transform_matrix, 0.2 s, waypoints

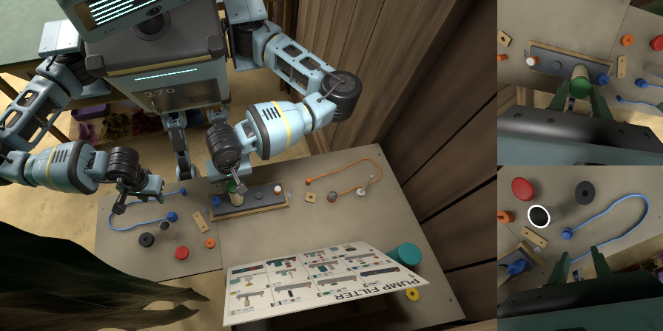R 414 -122 116, 1 0 -100, -26 -97 0, 40. L 437 126 160, 1 1 -100, 3 -100 -1, 39. Base. Camera 786 148 889, -48 4 -87, 18 98 -6
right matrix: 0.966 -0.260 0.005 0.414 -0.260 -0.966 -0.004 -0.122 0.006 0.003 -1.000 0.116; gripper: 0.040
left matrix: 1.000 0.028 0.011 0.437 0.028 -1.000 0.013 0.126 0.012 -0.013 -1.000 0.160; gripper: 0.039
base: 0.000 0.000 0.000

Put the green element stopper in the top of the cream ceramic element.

left matrix: 0.998 0.020 0.067 0.435 0.020 -1.000 0.010 0.126 0.067 -0.009 -0.998 0.158; gripper: 0.031
